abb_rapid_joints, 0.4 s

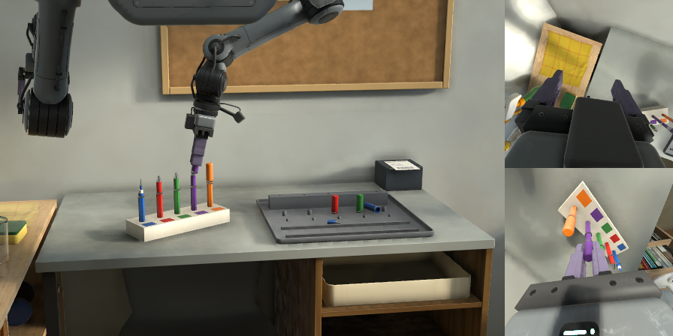R joints 71 21 -111 98 -53 -17 71, 374 -23 173, 0 20 -98, -100 -1 0, 17. L joints -2 8 9 122 4 -96 -2, 466 368 326, 40 19 -90, 17 -98 -12, 94. Torso joints 696. Base. Camera -1459 81 579, 96 -13 -23, -14 -99 0
T_ROB_R: MoveAbsJ [71.3,20.7,-111.0,97.7,-52.8,-17.4,70.9], vmax, fine, tool0;
T_ROB_R: g_MoveTo 17.2;
T_ROB_L: MoveAbsJ [-2.0,8.0,8.9,122.1,3.7,-96.3,-2.1], vmax, fine, tool0;
T_ROB_L: g_MoveTo 94.0;
Set_torso [695.8];
Set_base [0.0,0.0,0.0];

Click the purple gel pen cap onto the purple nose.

T_ROB_R: MoveAbsJ [70.7,20.1,-111.0,96.7,-52.4,-17.6,70.5], vmax, fine, tool0;
T_ROB_R: g_MoveTo 0.2;
Set_base [0.0,0.1,0.0];
